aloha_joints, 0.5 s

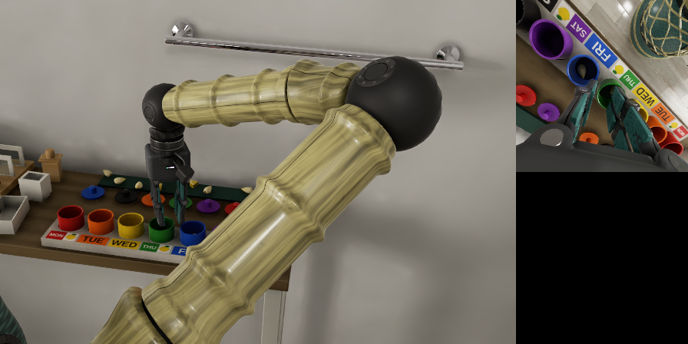R joints 139 41 47 119 -61 -69 32, 621 -166 78, 0 0 -100, -46 89 0, 28. Torso joints 418. Camera -300 -463 714, 87 11 -49, 16 -99 5
[2.430, 0.710, 0.823, 2.078, -1.057, -1.209, 0.553, 0.25, 0.418]

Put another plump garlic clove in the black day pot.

[2.393, 0.731, 0.769, 1.906, -1.061, -1.242, 0.586, 0.28, 0.417]
